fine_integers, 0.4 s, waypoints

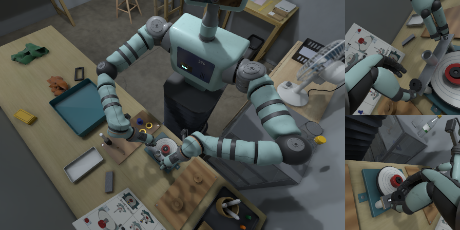R 461 2 113, 0 0 -100, -44 90 0, 23, tips 13 20 104, 18 56 105, 3 55 105. L 480 145 128, 0 0 -100, -89 45 0, 42, tips 13 -12 105, 18 -66 106, 3 -66 105. Base. Camera 609 209 850, -41 -24 -88, -58 81 5
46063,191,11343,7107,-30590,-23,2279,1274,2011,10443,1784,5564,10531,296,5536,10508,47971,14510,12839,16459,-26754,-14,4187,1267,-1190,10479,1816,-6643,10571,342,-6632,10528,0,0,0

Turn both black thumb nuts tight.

45948,289,10133,7119,-30639,-115,817,1342,3438,10115,1728,4666,10299,337,5103,10344,48009,14509,10738,16462,-26758,-30,3804,1267,-1390,10479,1817,-6493,10571,342,-6432,10528,-3,0,1
